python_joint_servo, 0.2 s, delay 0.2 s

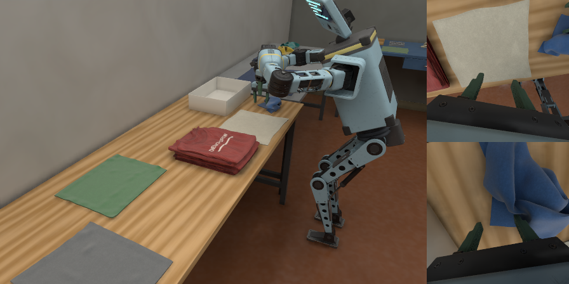R joints 106 9 -89 73 -97 87 -25, 537 -10 31, -7 0 -100, -100 1 7, 68. L joints 119 57 -77 120 98 -102 41, 428 257 202, 0 0 -100, -39 -92 0, 60. Torso joints 401. Base. Camera -134 1896 813, 41 -78 -47, -88 -47 0
right.servo_j([1.845, 0.154, -1.555, 1.267, -1.691, 1.524, -0.445])
right.gripper.move(0.068)
left.servo_j([2.070, 0.990, -1.347, 2.103, 1.703, -1.775, 0.723])
left.gripper.move(0.060)
torso.move(0.401)
base.move(0.000, 0.000, 0.000)

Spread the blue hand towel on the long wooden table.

right.servo_j([1.825, 0.103, -1.542, 1.123, -1.621, 1.571, -0.539])
